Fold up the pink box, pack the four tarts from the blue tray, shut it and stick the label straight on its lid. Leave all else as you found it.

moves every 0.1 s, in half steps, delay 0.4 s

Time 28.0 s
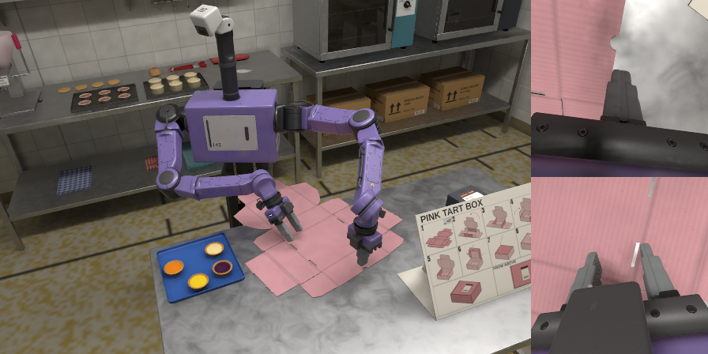C533 R510745533548582470447500415050e401705569 L558739492500600501559501419000e570660571

R499510498 L501526497
R497512499 L502520499
R497514499 L502516499
hold
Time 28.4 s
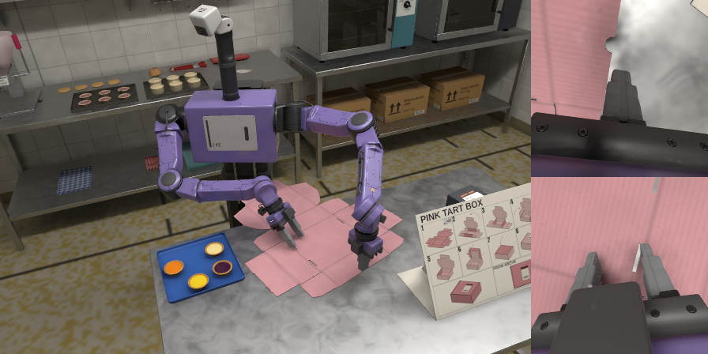C533 R510749533549582469447500415050e402706569 L559743491500600500559500419000e569661570

L499506498
hold
hold
hold
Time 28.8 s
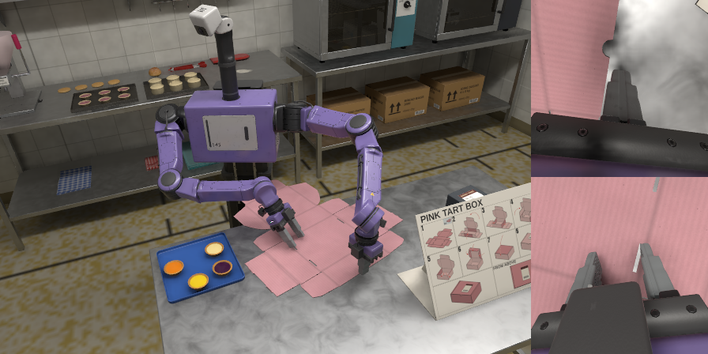C533 R510749533549581469447500415050e401706570 L559746491500600500559500419000e568662569

hold
hold
hold
L501502497
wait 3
R499518498 L500512496
R499522498 L499522494
R499524498 L499526494
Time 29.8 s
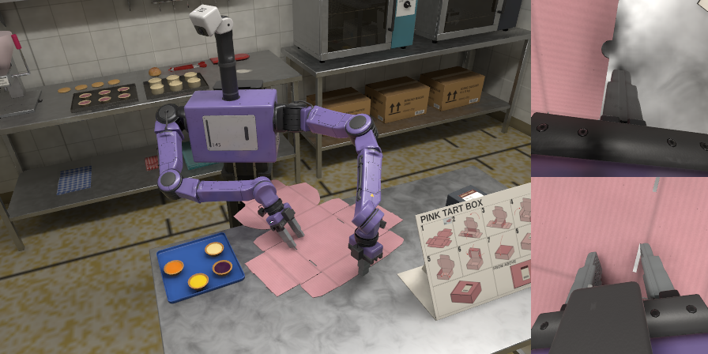C533 R510749533550581469447500415050e401706570 L559747491500600500559500419000e568663569

R497528499 L500524496
L503518496
L501514497
L500508500
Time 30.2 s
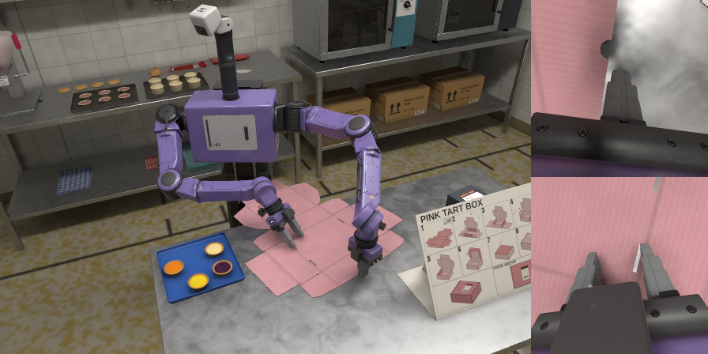C533 R510749533550581469447500415050e401706570 L559749491500600500559500419000e567663568

L497504504
L494504507
L493504508
L493504508
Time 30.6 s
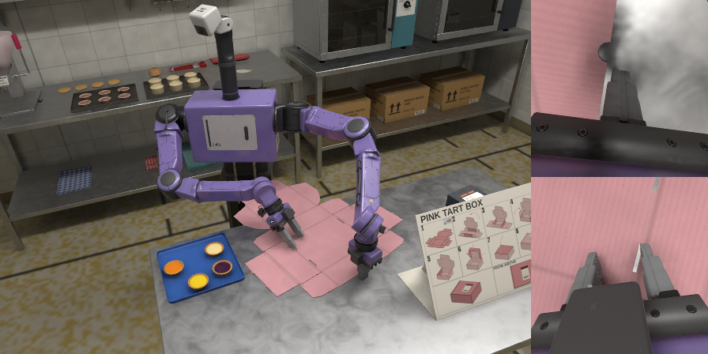C533 R510749533550581468447500415050e401706570 L559752490500600500559500419000e566665567

L494502507
L494502507
L494502510
L494498510505502502500
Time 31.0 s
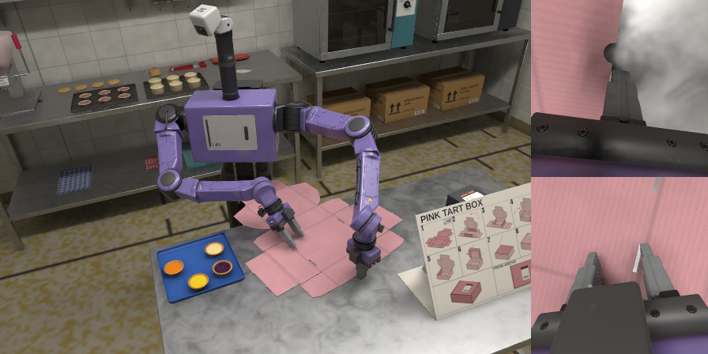C533 R510749533550580468447500415050e401706570 L558752492500600500559500419000e568664568

L493494508510502506500
L492488506514502511500
L491486504518500514500
L490480507524500517500
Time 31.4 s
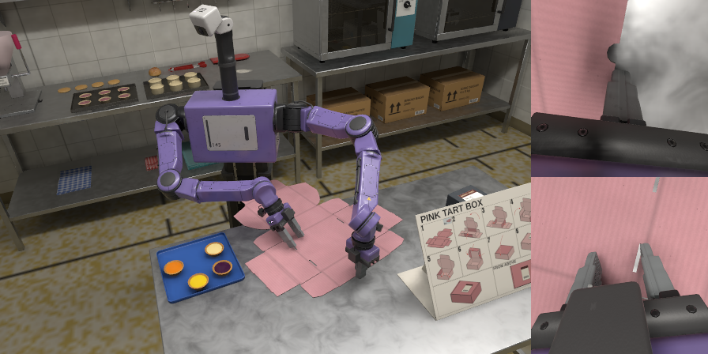C533 R510749534550581469448500415050e401706570 L558752492501600499559499419000e568663569

L488476508527500520500
L485472511531502523500
R500528496 L483472515531502523500
L479472521528502522500
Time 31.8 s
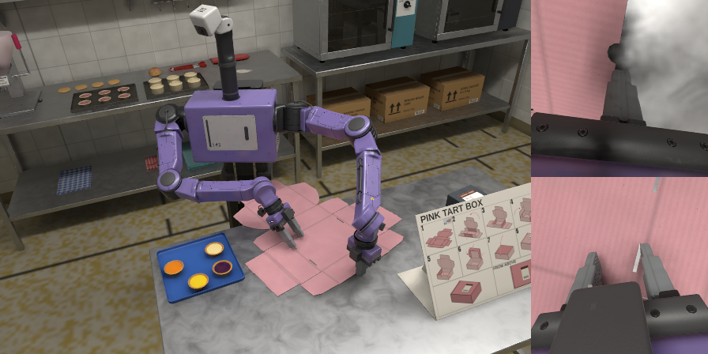C533 R510749534550581469448500415050e401706569 L558749493496600506559507420000e567664568

L473474526523500516500
L470478534507500506500
L464482541493500494500e558466557
L461482548481502487500
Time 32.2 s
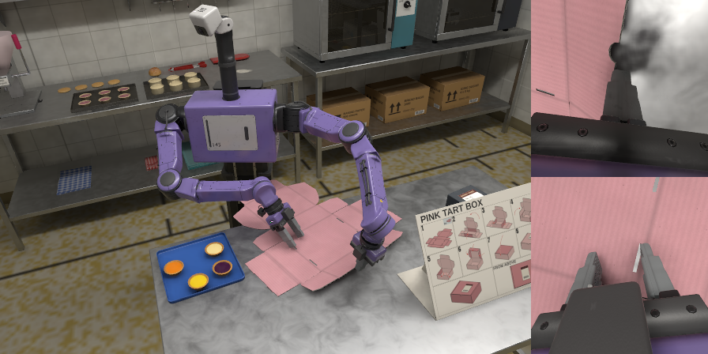C533 R510749534550581469448500415050e401706569 L557744495485596522557527422000e562666563

L461478549474502482500
L463480548471500481500
L465486548471500481500
L465492543474500483500
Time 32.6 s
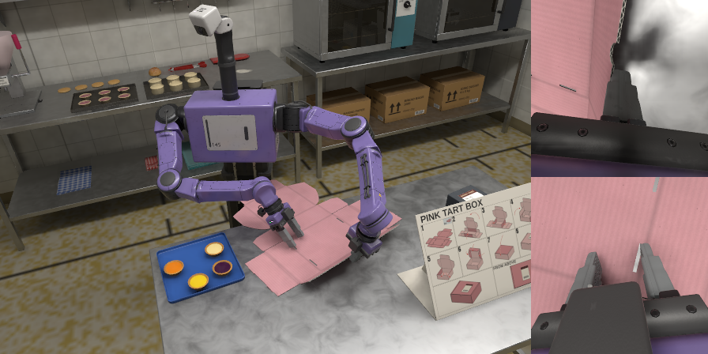C533 R510749534550581469448500415050e401706569 L551738501485596522557527422000e567661568

L468498540481502487500
L472504538
L472512538
L473520537500500500500
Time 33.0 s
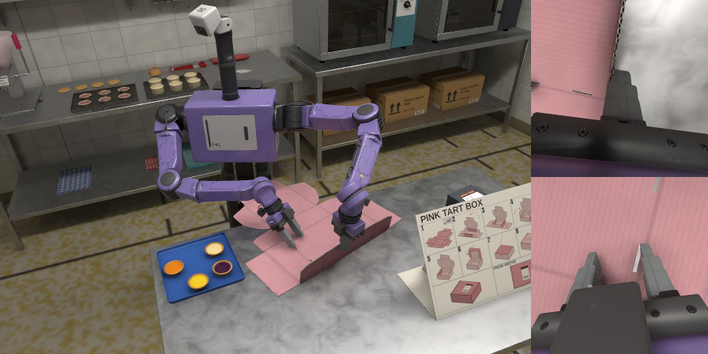C533 R510749534550581469448500415050e401706570 L546735508496600507559508420000e575658579

L474526534
L477534531
L478538528
L487530519
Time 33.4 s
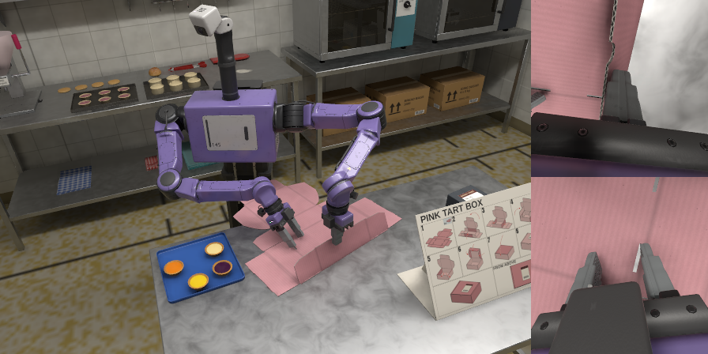C533 R510749534550581469448500415050e401706569 L541736515501600500558499419000e580659585

L493520512504500503500
hold
L494514507
hold
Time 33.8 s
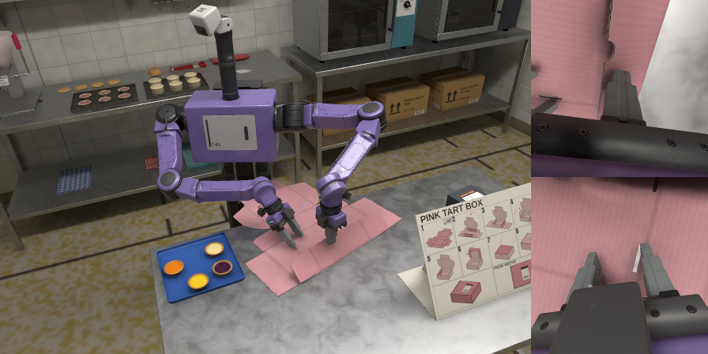C533 R510749534550581469448500415050e401706569 L537740520502600499559498419000e581660587

hold
hold
hold
hold
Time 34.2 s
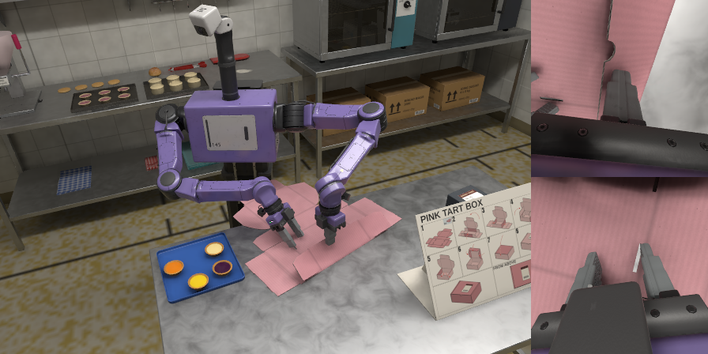C533 R510749534550581469448500415050e401706569 L537741521502600499559498419000e581661587

L497508504
hold
hold
hold
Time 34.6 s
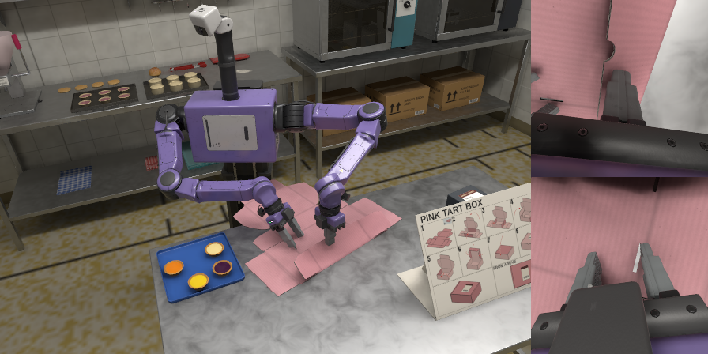C533 R510749534550581469448500415050e401706569 L537741521501600499559498419000e581661587

L502506504
L521500508506500504500
L546492513507500506500
L580484519510500506500
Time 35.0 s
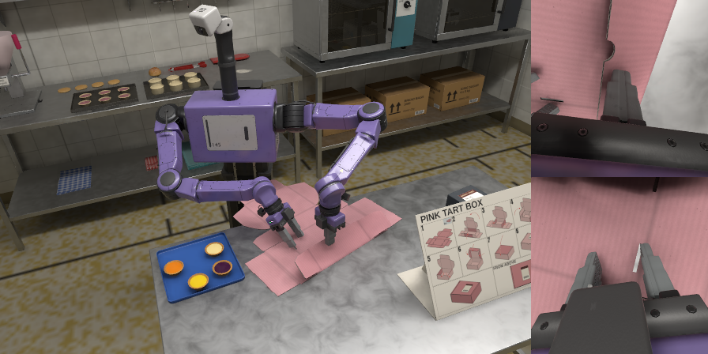C533 R510749534550581469448500415050e401706569 L537741521501600499559498419000e581661587

L605478521510500506500
L620476518512500507500
L621478513512500507500
L622494495514500507500
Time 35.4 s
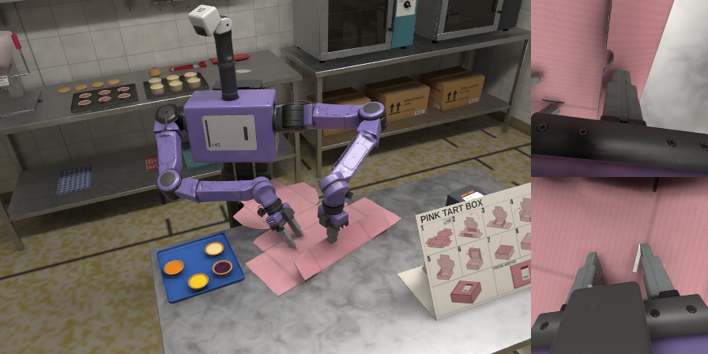C533 R510749534550581469448500415050e401706570 L540740522500600501559501419000e582662590

L619512479512500507500
L616532478512498507500
L610548490512498507500
L604560508512498506500
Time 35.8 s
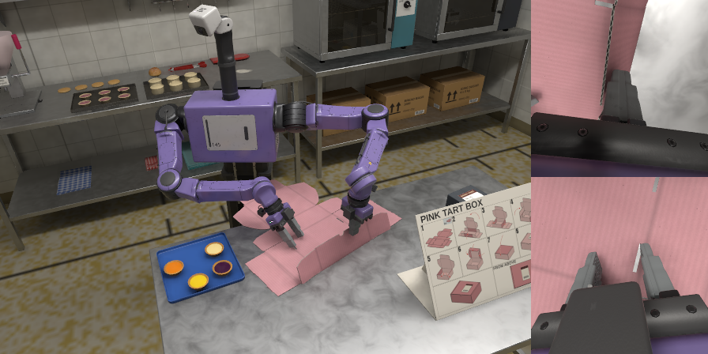C533 R510749534550581469448500415050e401706569 L559735526495600506559508419000e587668601

L591562523509500505500
L564546536
L538526546503500501500
L514510553
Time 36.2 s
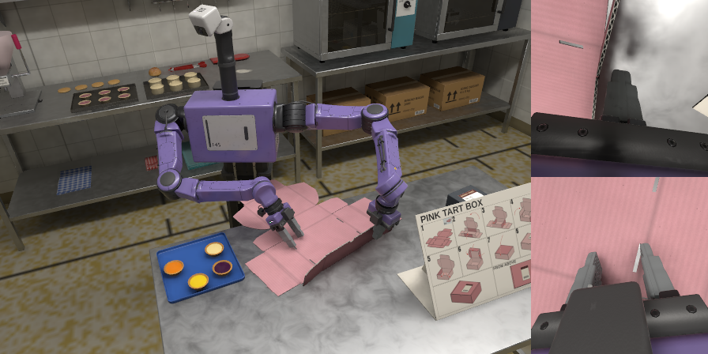C533 R510749534550581469448500415050e401706569 L578741524490599514559517421000e586667598

L500504555
L488504554e510544573
L478504552
L470504548
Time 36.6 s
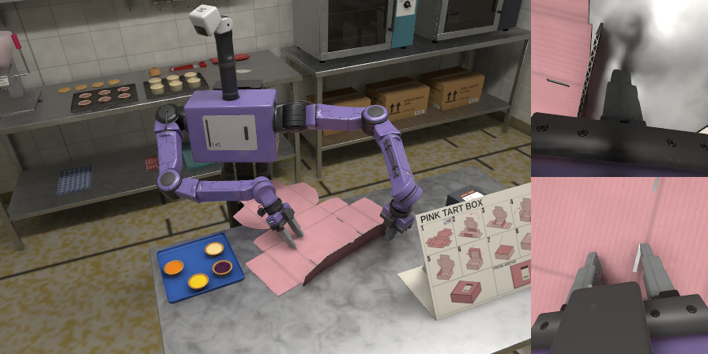C533 R510749534550581469448500415050e401706569 L589747532488598517558520421000e587671603

L464504541
L456502532499500498500
L450502526496500495500
L445500515490500494500
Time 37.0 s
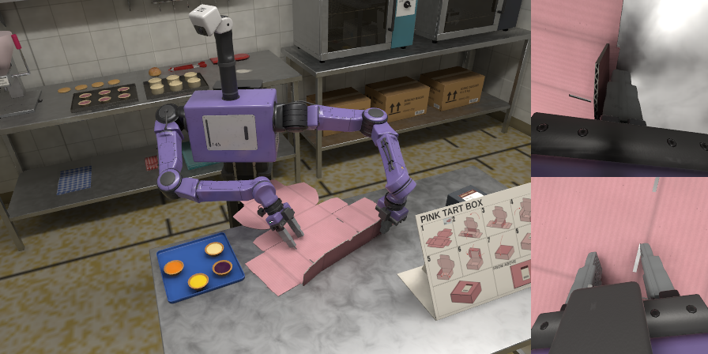C533 R510749534550581469448500415050e401706570 L586747541489598516558520421000e588677612

L443500505487500491500
L442500494484500490500
L441500484484500490500
L445502473485500492500
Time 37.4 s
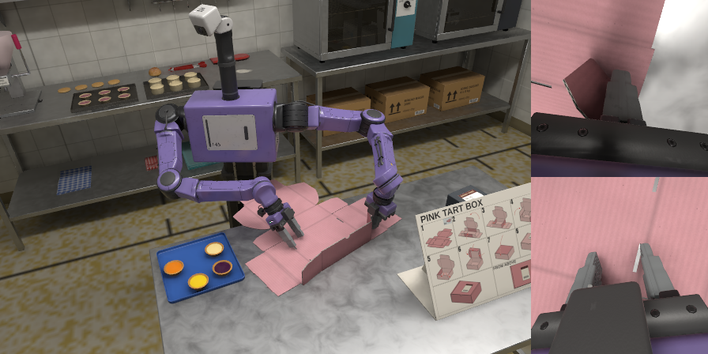C533 R510749534550581469448500415050e401706570 L578747547491599514559517421000e588682621

L449502462487500491500
L458504454
L465504446
L478508440
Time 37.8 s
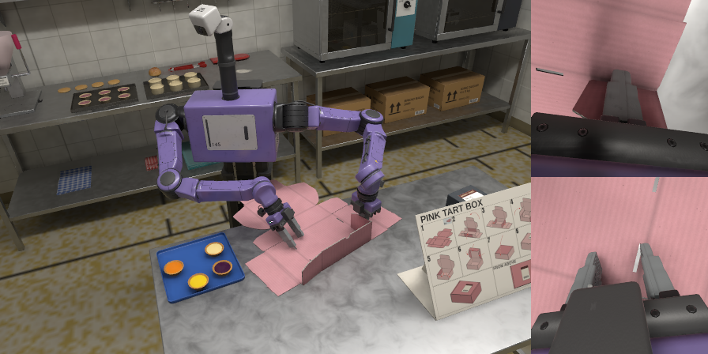C533 R510749534550581469448500415050e401706569 L567746546498600504560505420000e588684624

L488510437
L500510436
L509510440
L511508457
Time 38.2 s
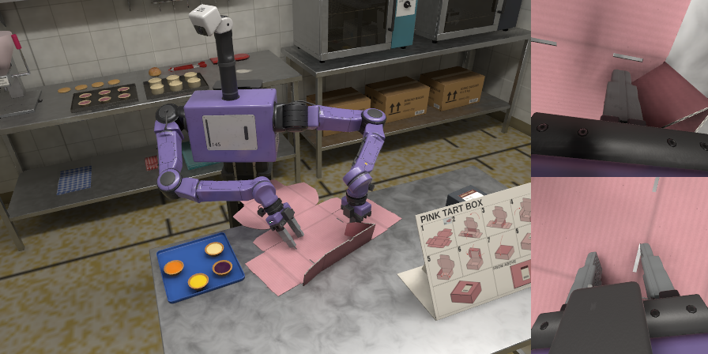C533 R510749534550581469448500415050e401706569 L560746539501600500560500420000e588680618

hold
L504504489
hold
hold
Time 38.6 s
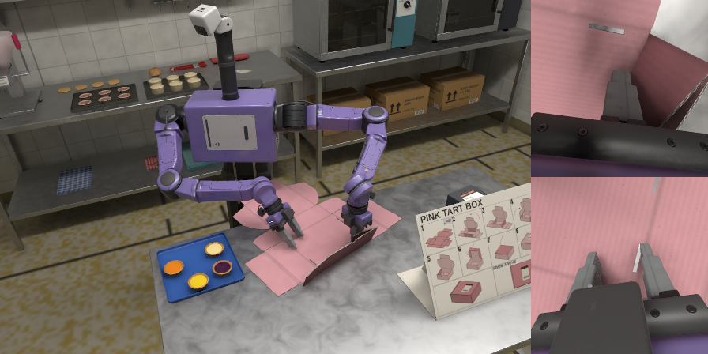C533 R510749534550581469448500415050e401706569 L560748529501600501560500420000e588673606

hold
L479500497
L450494497501500502500
L419478497504502503500
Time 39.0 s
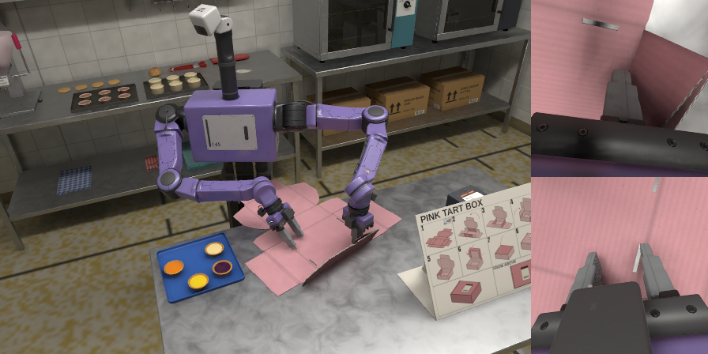C533 R510749534550581469448500415050e401706570 L560748528500600501560500420000e587671603

L406458494504500505500
L418430486506500504500
L441408473506500504500
L459398455506500504500
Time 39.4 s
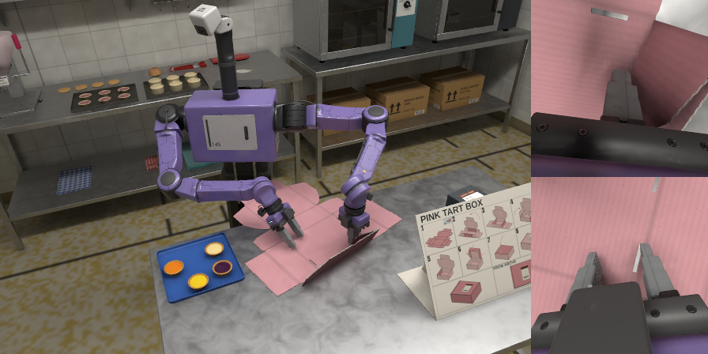C533 R510749534550581469448500415050e401706570 L553746528500600501560501420000e587670600

L469404435507500506500
L475432410
L478464389506500504500
L478488375504500505500
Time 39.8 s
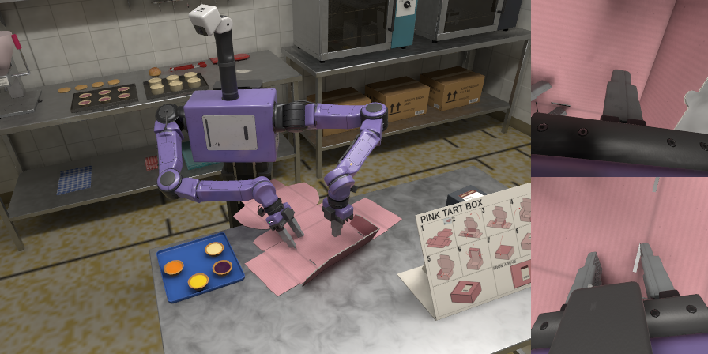C533 R510749534550581469448500415050e401706570 L542734525499600503560504420000e585665595

L478502371504500505500e413484397
L477522376504500505500e408506400
L475544386504502505500e407530407
L475576410503500505500
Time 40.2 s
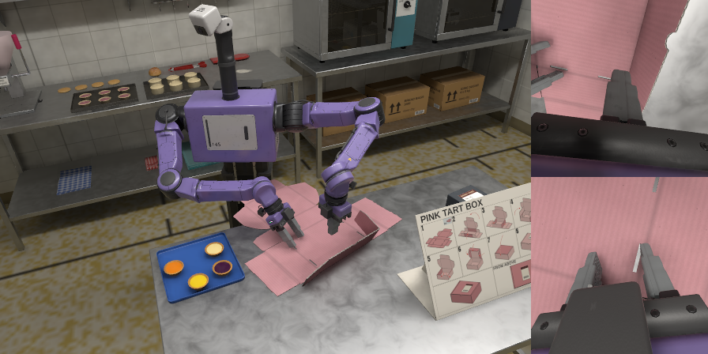C533 R510749534550581469448500415050e401706570 L537723511496600507560508420000e577654583

L479604437503500505500
L482618458502500504500
L483616468502500504500
L469582481501500502500
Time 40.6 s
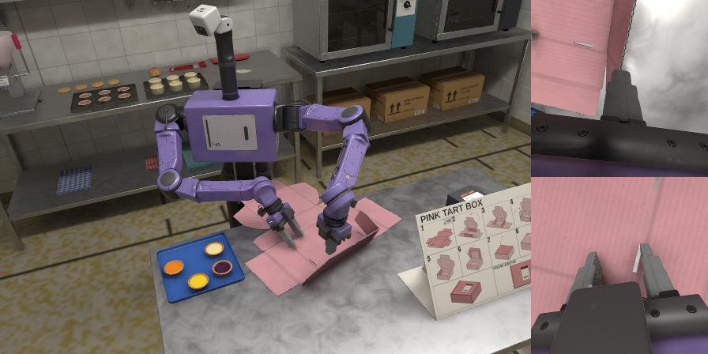C533 R510749534550581469448500415050e401706569 L533726490494599511559513420000e561653565

L455546495
L447518510
L446508521e505490502
L452506529
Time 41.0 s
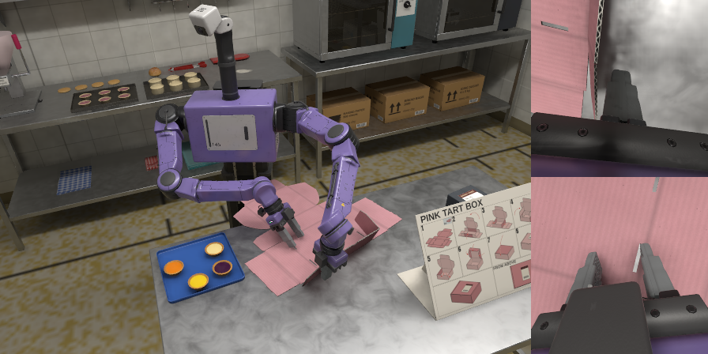C533 R510749534550581469448500415050e401706570 L528744483491599513559516421000e550664555

L457504536
L465504543
L474502548
L485502552499500498500
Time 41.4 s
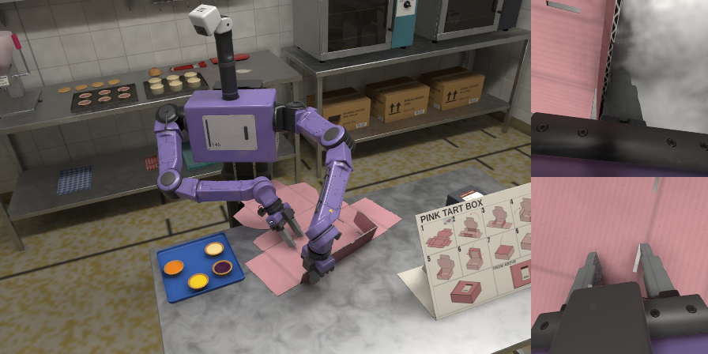C533 R510749534550581469448500415050e401706570 L519747485491599513559515421000e547665553

L493500554496500497500
L502500556493500494500
L511500557492500493500e549480539
L523500553489500492500e550484540
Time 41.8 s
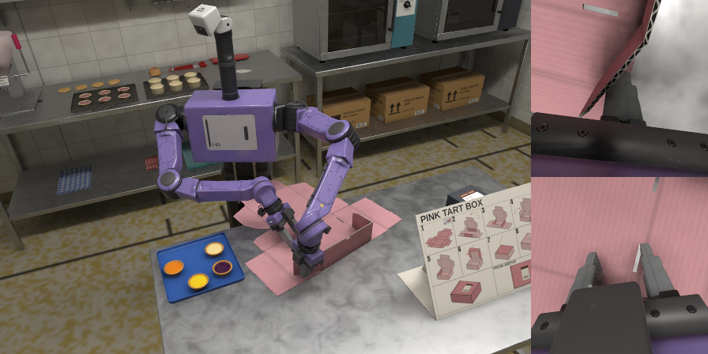C533 R510749534550581469448500415050e401706570 L513747493491599512559515420000e551662556

L532500549489500492500
L543502544489500492500
L548504537492500493500
L555504527496500495500
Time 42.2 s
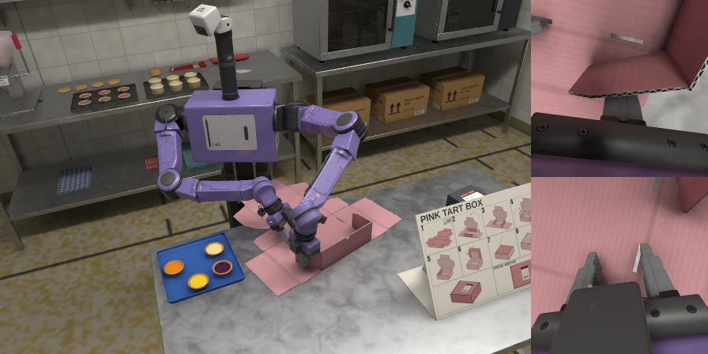C533 R510749534550581469448500415050e401706570 L513747503495600507559509420000e558657561

L560506514
L563508503
L565512491
L561512480
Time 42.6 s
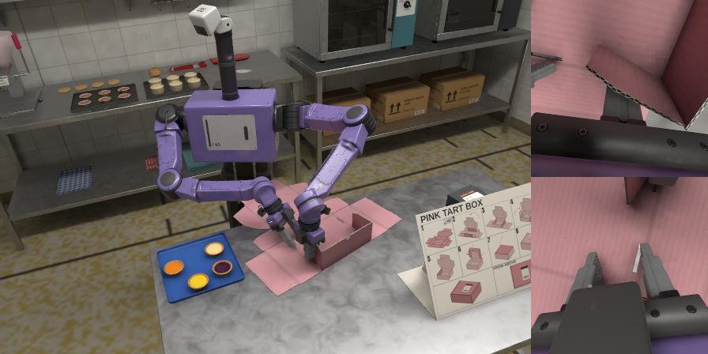C533 R510749534550581469448500415050e401706570 L520746511500600501559500420000e566655568

L553512472
L538508477
hold
L508504494
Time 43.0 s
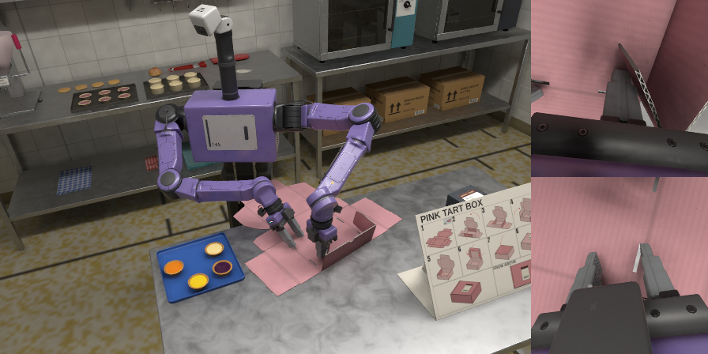C533 R510749534550581469448500415050e401706570 L530747512500600500559500420000e572656574

hold
L505506496
hold
L508504507e513510514
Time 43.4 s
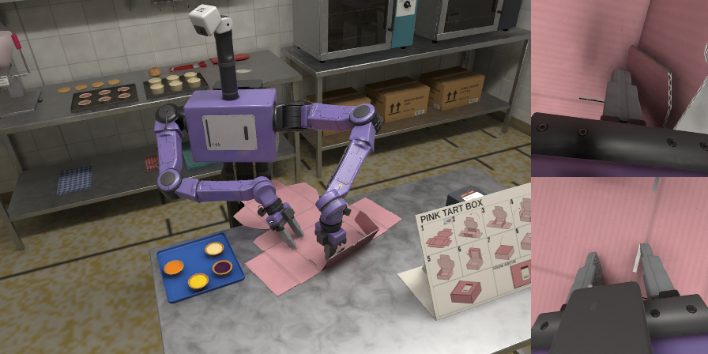C533 R510749534550581469448500415050e401706570 L535748509500600500559500420000e572657575

Re506512508 L516500530e527512534
L527494558
L537486582
L540468585
L540442570
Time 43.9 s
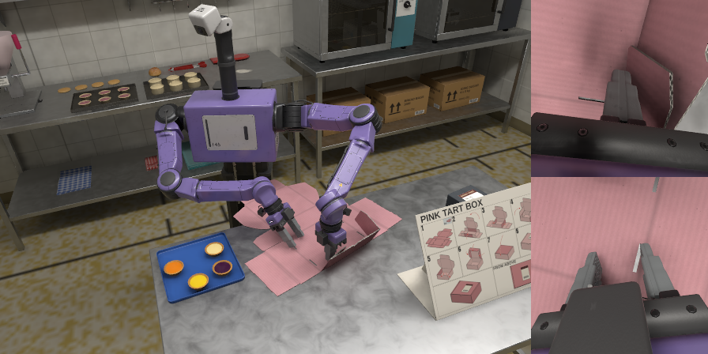C533 R510749534550581469448500415050e401706570 L536748510500600500559500420000e573657575

L539416539
L538400511
L546410480
L562434448
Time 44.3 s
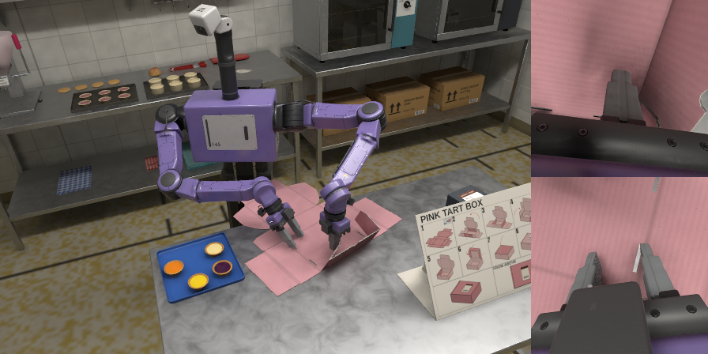C533 R510749534550581469448500415050e401707570 L542744524500600500560500420000e584663594

L574470427
L580502418
L568536432
L548566457
